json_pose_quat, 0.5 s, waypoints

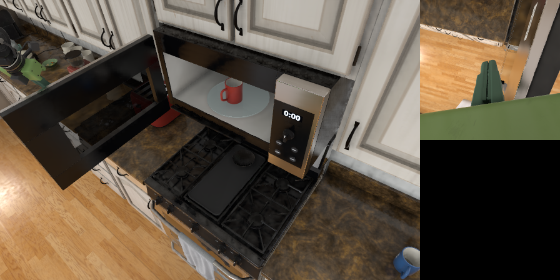R 821 270 720, 40 12 -91, 29 -96 0, 0. Base. Camera 428 -650 1231, 57 40 -72, 49 -87 -8
{"arm": {"position": [0.821, 0.270, 0.720], "rotation": [0.031, -0.966, -0.142, -0.214], "gripper": 0.000}, "base": [0.000, 0.000, 0.000]}

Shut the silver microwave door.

{"arm": {"position": [0.811, 0.226, 0.719], "rotation": [0.027, -0.969, -0.122, -0.215]}}
